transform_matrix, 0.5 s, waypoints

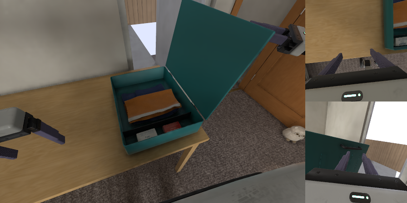R 551 -504 1169, 65 75 12, 75 -66 8, 49. L 364 269 978, 17 2 -99, 10 -99 0, 112. Base. Head -14 49. Camera 146 -19 1335, 64 -16 -75, -25 -97 0
right matrix: -0.135 0.751 0.646 0.551 -0.040 -0.656 0.754 -0.504 0.990 0.076 0.119 1.169; gripper: 0.049
left matrix: 0.980 0.105 0.171 0.364 0.103 -0.994 0.018 0.269 0.172 0.000 -0.985 0.978; gripper: 0.112
base: 0.000 0.000 0.000
head: -0.250 0.849

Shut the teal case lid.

right matrix: -0.526 0.550 0.649 0.563 0.325 -0.575 0.751 -0.482 0.786 0.606 0.123 1.169
head: -0.249 0.849
